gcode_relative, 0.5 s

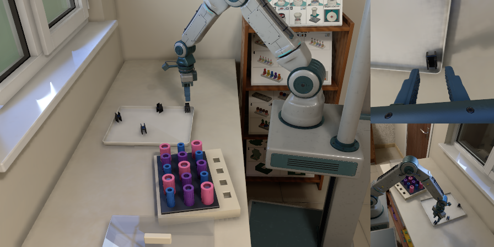R 537 -152 83, 0 1 -100, 33 -94 -1, 37. Base. Camera 152 1232 841, 24 -81 -53, -97 -25 -5

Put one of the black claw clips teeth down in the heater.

G91 G1 X0.1 Y1.4 Z-23.9 A0.0 B0.0 C-0.1 S37.1
